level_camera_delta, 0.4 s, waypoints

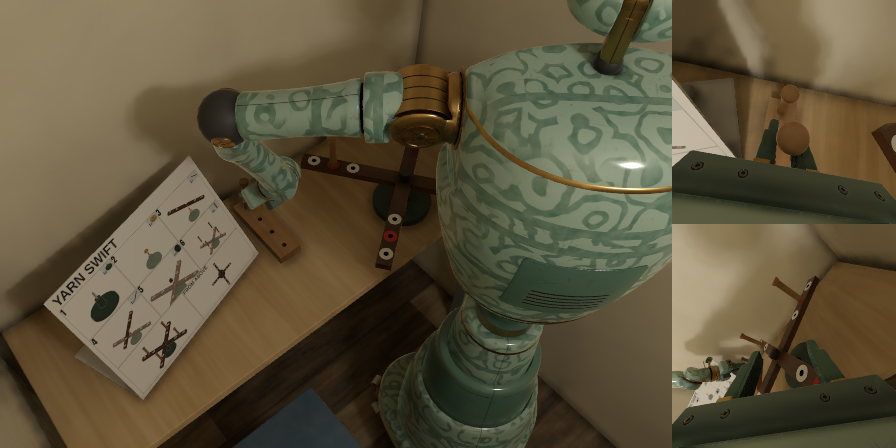R 345 1095 989, -75 23 62, 58 68 45, 62. L -183 1152 944, -35 82 45, 79 0 62, 17. Base. Camera 1261, 0 80 60, 100 0 0

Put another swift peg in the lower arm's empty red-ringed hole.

R500500500 L543487484501549500483
